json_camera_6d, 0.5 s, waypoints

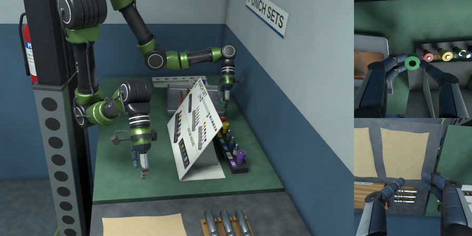R -108 153 1081, -5 85 52, -29 -51 81, 34, tips 0 -26 146, 12 25 147, -12 25 147. L 232 -77 1742, -5 85 53, 1 53 -85, 23, tips 0 21 145, 12 -20 147, -12 -19 146. Base. Camera 1798, 4 -85 -52
{"right": {"position": [-0.108, 0.153, 1.081], "rotation": [-0.955, 0.116, -0.275, -0.295, -0.509, 0.809], "gripper": 0.034, "thumb": [0.000, -0.026, 0.146], "index": [0.012, 0.025, 0.147], "middle": [-0.012, 0.025, 0.147]}, "left": {"position": [0.232, -0.077, 1.742], "rotation": [0.999, 0.034, 0.035, 0.012, 0.528, -0.849], "gripper": 0.023, "thumb": [0.000, 0.021, 0.145], "index": [0.012, -0.020, 0.147], "middle": [-0.012, -0.019, 0.146]}, "base": [0.000, 0.000, 0.000]}

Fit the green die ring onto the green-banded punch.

{"right": {"position": [-0.108, 0.154, 1.081], "rotation": [-0.955, 0.116, -0.275, -0.295, -0.509, 0.809], "gripper": 0.034, "thumb": [0.000, -0.026, 0.146], "index": [0.012, 0.025, 0.147], "middle": [-0.012, 0.026, 0.147]}, "left": {"position": [0.238, 0.003, 1.633], "rotation": [0.944, 0.208, -0.256, -0.327, 0.485, -0.811], "gripper": 0.008, "thumb": [0.000, 0.011, 0.142], "index": [0.012, -0.010, 0.144], "middle": [-0.012, -0.011, 0.144]}, "base": [0.000, 0.000, 0.000]}
